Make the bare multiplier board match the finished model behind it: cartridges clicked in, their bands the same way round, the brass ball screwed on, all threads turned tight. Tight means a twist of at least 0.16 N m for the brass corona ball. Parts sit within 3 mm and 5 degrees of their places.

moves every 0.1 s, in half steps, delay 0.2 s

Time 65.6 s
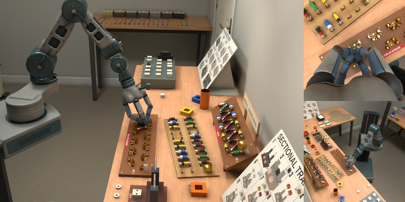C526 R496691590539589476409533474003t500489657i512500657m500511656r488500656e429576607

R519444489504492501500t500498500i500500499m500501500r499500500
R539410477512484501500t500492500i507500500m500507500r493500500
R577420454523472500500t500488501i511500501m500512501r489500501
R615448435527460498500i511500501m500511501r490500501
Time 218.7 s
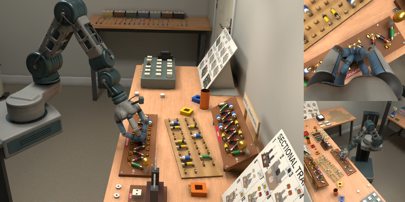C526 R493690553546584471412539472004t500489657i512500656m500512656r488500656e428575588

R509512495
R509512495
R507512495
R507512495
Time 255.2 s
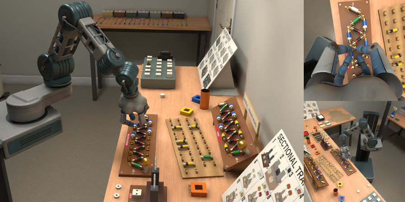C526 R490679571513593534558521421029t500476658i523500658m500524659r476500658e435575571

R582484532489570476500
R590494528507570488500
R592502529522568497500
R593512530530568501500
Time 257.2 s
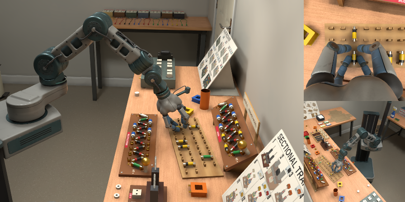C526 R536694585545589505445532423030t500475658i525500658m500524657r476500657e452589589

Rt500505500i494500500m500496501r503500501
hold
Rt500505500i494500500m500496501r504500501
Rt500506500i494500499m500501500r499500500
Rt500503498i495500497m500495497r504500498
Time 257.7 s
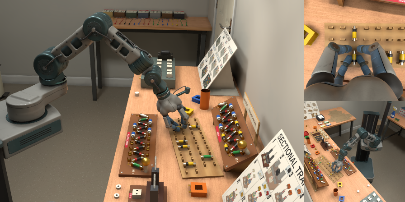C526 R535695586545589505445532423023t500478658i521500658m500521658r478500657e452589589

Rt500509494i485500491m500484491r515500492
Rt500515490i475500483m500472483r527500484
Rt500519488i471500479m500465477r534500478
Rt500512493i479500486m500470481r530500481
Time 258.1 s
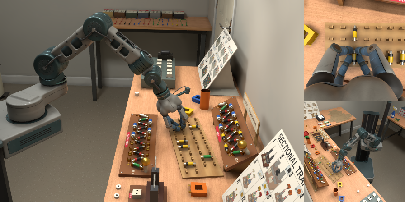C526 R535695586545589505445532423015t500485655i514500655m500519657r480500656e452589589

Rt500513492i478500484m500468478r533500478
R499498502
R500490500
R500480500
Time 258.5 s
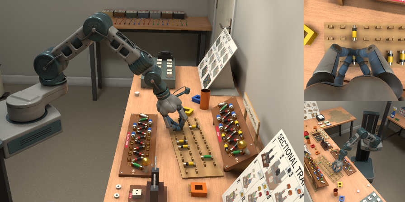C526 R535695585545589505445532423008t500489652i507500651m500517656r481500656e452589589

R500468500
R500466500
R500476500
hold
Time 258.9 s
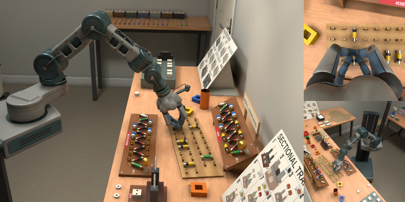C526 R535691586545589505445532423008t500490652i507500651m500516656r482500656e451587590

hold
hold
R500486500499496502500
R497470495499490504500
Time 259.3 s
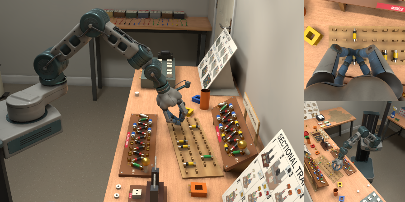C526 R535688586545589505445532423008t500490652i507500651m500516656r482500656e449585590

R481452482498472509500
R463444466497454513500
R446454449499436517500
R433472440502424517500
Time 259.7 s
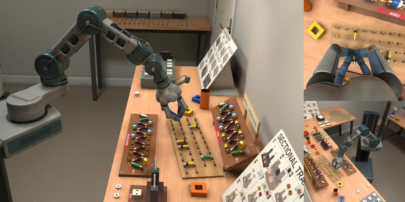C526 R532681583540591510455529415008t500490652i507500651m500516656r482500656e448582588

R430490434506418515500
R430500437511416511500
R432514438517416508500
R433530440520418503500e536538409
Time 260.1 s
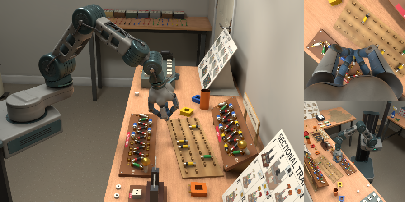C526 R518676571520594528504527404008t500490652i507500651m500516656r482500656e447579575

R443550450523430500500e536552416
R457564464521442499500
R478558480516462500500
R491542493508480499500
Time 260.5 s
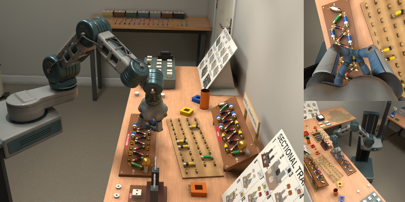C526 R505683561498589546552540424008t500490652i507500651m500516656r482500656e453586558

R497524500503490500500
R499512502
R501506498
R500502500500502500500
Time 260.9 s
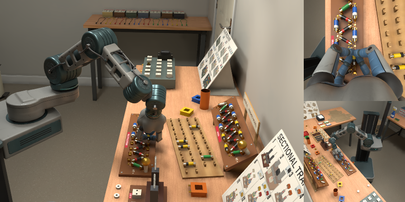C526 R502691559491586550563543436008t500490652i507500651m500516656r482500656e458594550

Rm499468478
Rm499468478
Rm499468478
R500502500m499468478
R498504499m499468478
R498506499m499468478r532499478
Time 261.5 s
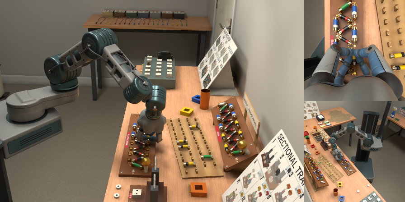C526 R502691559492586550563544435008t500490652i507500651m500516656r481500656e459594550

R500508500m499468478r533499478
R500508500m499468478r533499478
R500508500m499468478r532499478
R500508500m499468478r532499478
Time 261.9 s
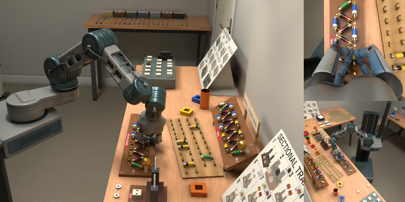C526 R502693559492586550563543435008t500490652i507500651m500516656r482500656e459595550

Rm499468478r532499478
Rm499468478r532499478
Rm499468478r532499478
Rt500510494i483500489m499475485r525499485
R500502500t500503498i494500497m500491496r509500496
R500500500t500499500i501500500m500501500r499500500
R500500500t500497500i503500500m500503500r497500500
